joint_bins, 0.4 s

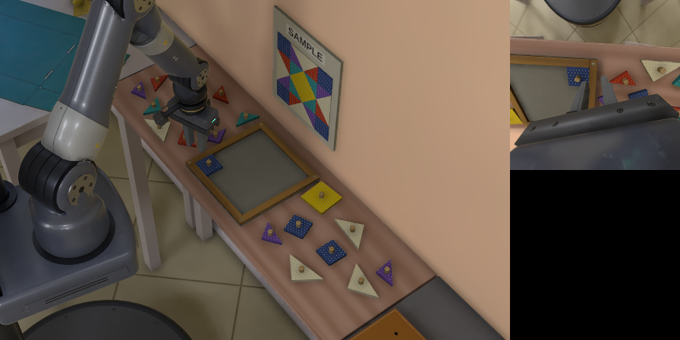R joints -28 45 105 -1 30 -1, 397 181 59, 1 0 -100, -51 86 -1, 24. Torso joints 532. Base. Camera -40 -1082 1496, 28 59 -76, 90 -43 -1

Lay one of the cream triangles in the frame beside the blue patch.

88 134 113 129 136 111 57 128 128 128 128
